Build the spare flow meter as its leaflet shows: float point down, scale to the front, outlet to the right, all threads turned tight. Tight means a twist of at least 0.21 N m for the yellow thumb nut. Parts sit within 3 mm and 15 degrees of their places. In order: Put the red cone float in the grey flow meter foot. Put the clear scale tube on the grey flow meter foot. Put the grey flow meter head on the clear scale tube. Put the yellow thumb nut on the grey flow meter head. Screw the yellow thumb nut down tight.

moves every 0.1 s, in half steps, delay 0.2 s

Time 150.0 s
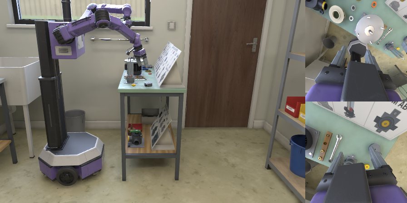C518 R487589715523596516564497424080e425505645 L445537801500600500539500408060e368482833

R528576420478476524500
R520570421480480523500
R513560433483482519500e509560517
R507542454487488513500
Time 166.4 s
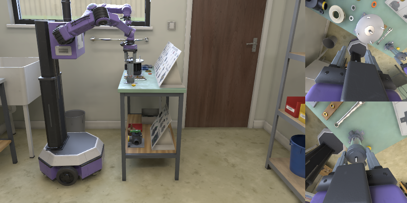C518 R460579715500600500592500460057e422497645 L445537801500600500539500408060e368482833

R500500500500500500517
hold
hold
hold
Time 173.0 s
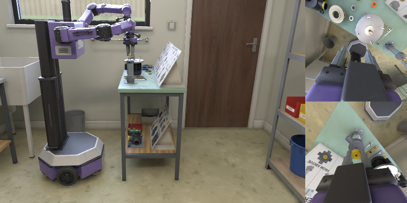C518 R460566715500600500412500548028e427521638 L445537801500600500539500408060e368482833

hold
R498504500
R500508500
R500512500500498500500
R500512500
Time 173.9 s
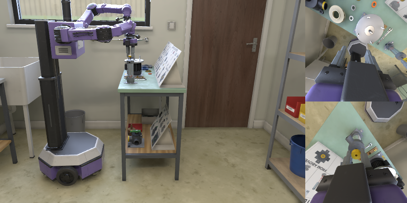C518 R460568715500600500412500547028e427522638 L445537801500600500539500408060e368482833

hold
R500504500
R500512500
R500518500
R500518500
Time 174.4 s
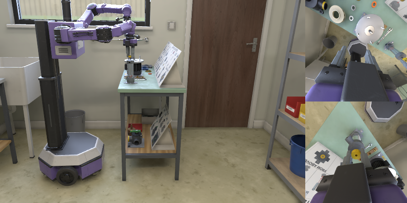C518 R460569715500600500412500547028e427523638 L445537801500600500539500408060e368482833

R500512500
hold
hold
R500500500500546500500
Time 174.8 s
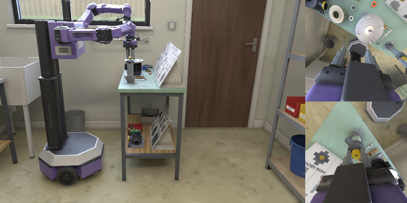C518 R460571715500600500412500547028e427524638 L445537801500600500539500408060e368482833

R500500500500590500500e498472500
R500500500500624500500
R500500500500630500500e496466500
R500500500500632500500
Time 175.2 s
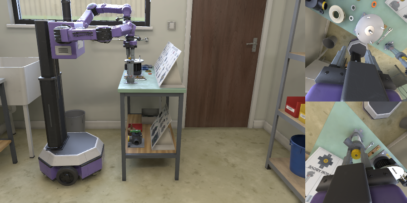C518 R460571715500600500438500579028e427520638 L445537801500600500539500408060e368482833

R500500500500632500500
R500500500500632500500e494456506
R500500500500632500500
R500500500500632500500e491460507
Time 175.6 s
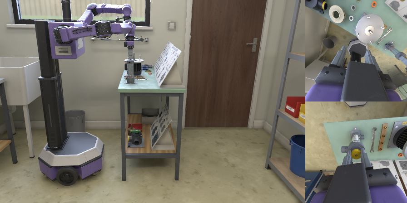C518 R460572715500600500513500599028e426512638 L445537801500600500539500408060e368482833

R500500500500632500500
R500500500500632500500e491462511
R500500500500632500500
R500500500500632500500
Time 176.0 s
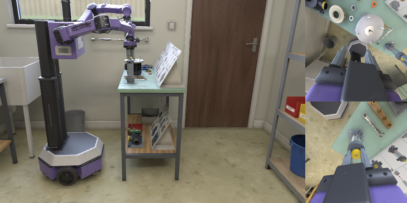C518 R460572715500600500580500559028e424505640 L445537801500600500539500408060e368482833

R500500500500632500500e487456517
R500500500500634500500
R500500500500634500500
R500500500500632500500e482454525
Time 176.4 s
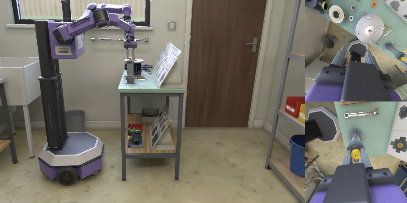C518 R460572715500600500600500493028e422497643 L445537801500600500539500408060e368482833

R500500500500632500500
R500500500500632498500e480460527
R500500500500632498500
R500500500500632500500
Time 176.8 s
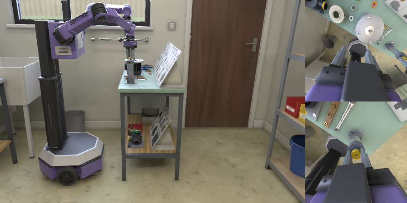C518 R460572715500600500564500423028e419489647 L445537801500600500539500408060e368482833

R500500500500632500500e475458540
R500500500500632500500
R500500500500632500500e473464542
R500500500500632500500
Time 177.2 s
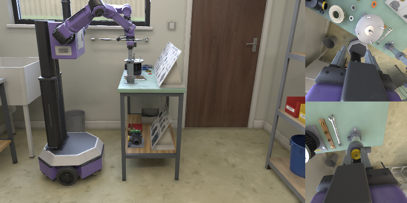C518 R460572715500600500490500401028e414482654 L445537801500600500539500408060e368482833

R500500500500632500500e468470548
R500500500500632500500
R500500500500632500500e468476552
R500500500500632500500
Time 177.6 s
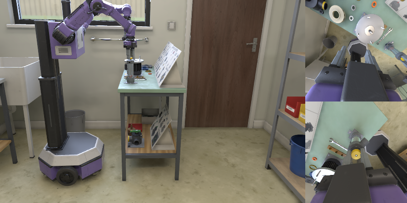C518 R460572715500600500421500438028e409476662 L445537801500600500539500408060e368482833

R500498500500624500500e470482550
R500498500498588500500
hold
hold
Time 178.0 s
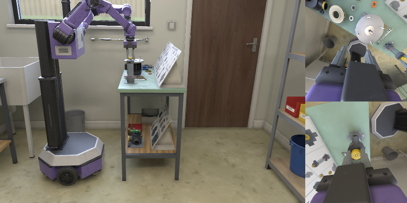C518 R460572715500600500401500512028e403473671 L445537801500600500539500408060e368482833

hold
hold
R500498500500500500510
hold
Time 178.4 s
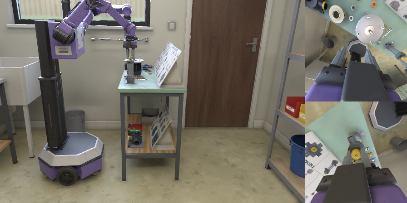C518 R460572715500600500403500523028e403472672 L445537801500600500539500408060e368482833

hold
hold
R500502500500476500500
R500502500500434500500
R500500500500394500500e529514454
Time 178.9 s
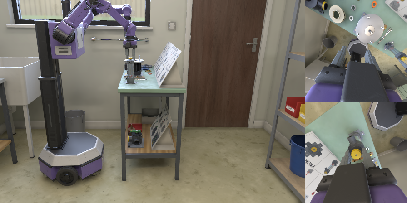C518 R460571715500600500402500520038e403472671 L445537801500600500539500408060e368482833

R500500500500374500500
R500500500500370500500e534524442
R500500498500370500500
R500500500500370500500e532532446
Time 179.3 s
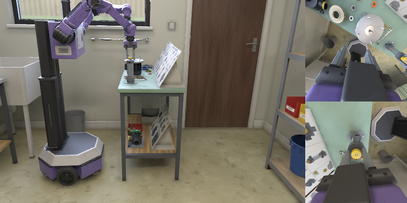C518 R460572715500600500411500454038e408475663 L445537801500600500539500408060e368482833

R500500500500368500500
R500500500500368500500e532538452
R500500500500368500500
R500500500500370500500e527542458
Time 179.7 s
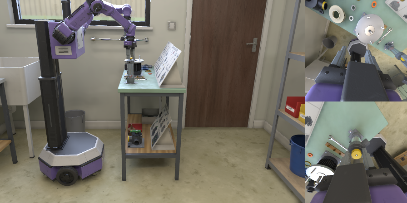C518 R460572715500600500462500407038e414481655 L445537801500600500539500408060e368482833

R500500500500370500500
R500500500500370500500e525546464
R500500500500368500500
R500500500500368500500e522548470
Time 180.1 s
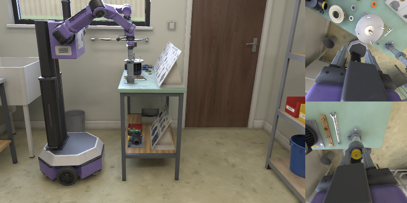C518 R460571715500600500548500413038e418488648 L445537801500600500539500408060e368482833

R500500500500368500500
R500502500500370500500e518546477
R500502500500370500500
R498500500500368500500e515548481
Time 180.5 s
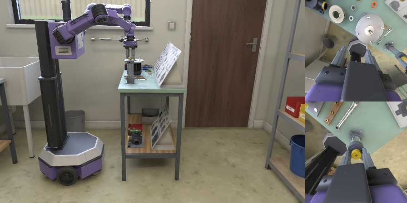C518 R460571715500600500593500465038e422496643 L445537801500600500539500408060e368482833

R498500500500368498500
R498500500500368498500e513548485
R500500498500370498500
R500500500498368500500e511546491
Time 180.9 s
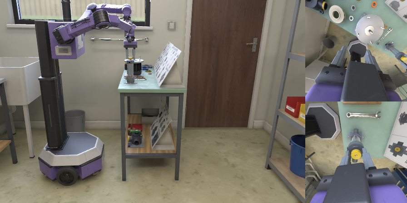C518 R460572715500600500586500551038e424504640 L445537801500600500539500408060e368482833

R500500500498368500500
R500502500500368500500e510548495
R500500500500370500500
R500502500500370500500e506544494
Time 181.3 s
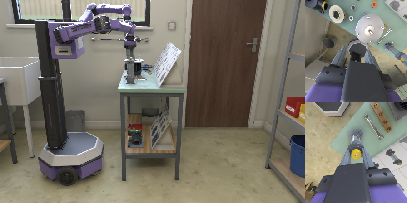C518 R460571715500600500523500597038e426512638 L445537801500600500539500408060e368482833

R500500500500368500500
R500500500500368500500e506546500
R500500500500368500500
R500500500500368500500e504546502
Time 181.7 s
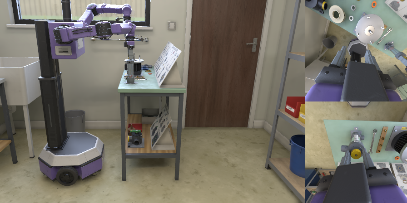C518 R460571715500600500447500585038e427519638 L445537801500600500539500408060e368482833

R500500500500368500500
R498500500500368500500e502546504 Le500502502
R498500500500370500500
R498502500500392500500
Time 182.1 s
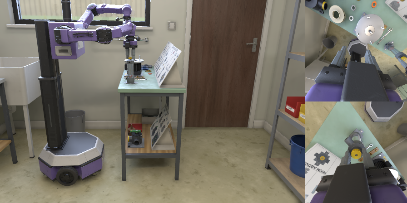C518 R460571715500600500405500530038e427527638 L445537801500600500539500408060e368482832

R500502500500432500500
hold
hold
R500500500500500500500
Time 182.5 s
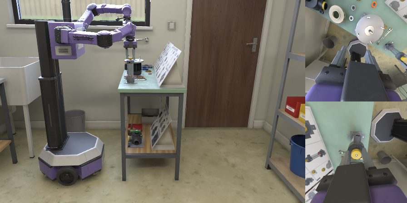C518 R460572715500600500404500472038e427531639 L445537801500600500539500408060e368482833

R500500500500500500462
hold
hold
hold
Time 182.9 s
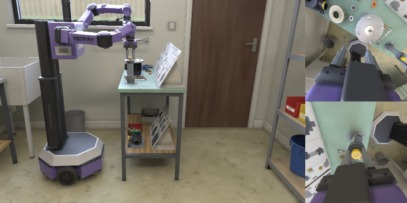C518 R460572715500600500404500471028e427531639 L445537801500600500539500408060e368482833

R500500500500508500500e500506502
R500500500500544500500e500490498
R500500500500588500500
R500500500500620500500e500462496
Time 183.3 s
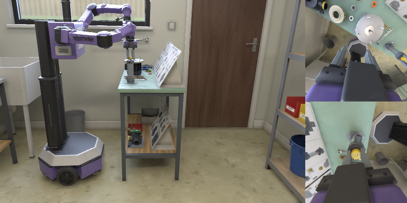C518 R460572715500600500403500477028e427531639 L445537801500600500539500408060e368482833

R500500500500630500500
R500500500500632500500
R500498500500632500500e498456500
R500498500500632500500
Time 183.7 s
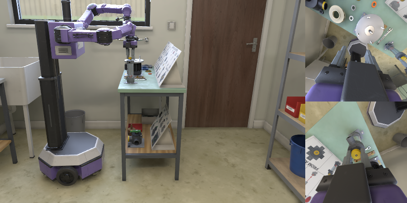C518 R460572715500600500419500558028e427524638 L445537801500600500539500408060e368482833

R500498500500632500500e496464500
R500498500500632500500
R500498500500632500500
R500498500500632500500e494456506
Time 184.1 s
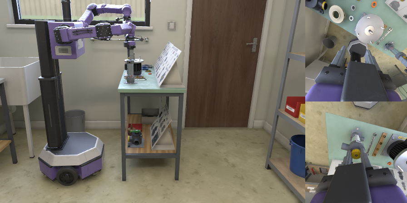C518 R460572715500600500475500597028e427517638 L445537801500600500539500408060e368482833

R500498500500632500500
R500498502500632500500e491460507
R500498502500632500500
R500498502500632500500e489458511
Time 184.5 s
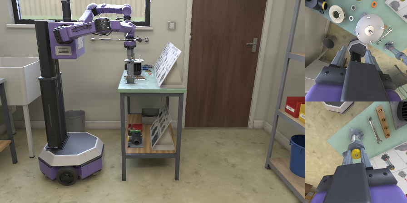C518 R460572715500600500552500585028e425509639 L445537801500600500539500408060e368482833

R500498502500632500500
R500498502500632500500e489460513
R500498502500632500500
R500498502500632500500
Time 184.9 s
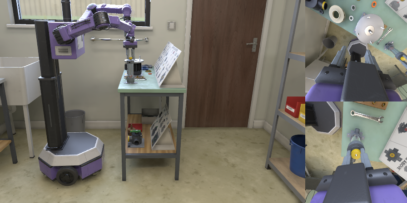C518 R460572715500600500598500522028e423501641 L445537801500600500539500408060e368482833

R500498502500632500500e482454521
R500498502500632500500
R502498502500632500500e482458525
R502498502500632498500
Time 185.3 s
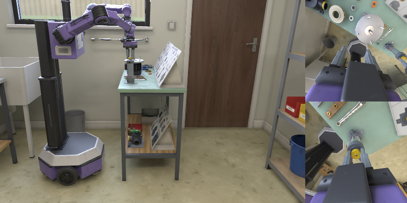C518 R460572715500600500578500437028e421493645 L445537801500600500539500408060e368482833

R502498502500632498500e478456530
R502498502500632498500
R502498502500632500500
R502498500500632500500e471460540
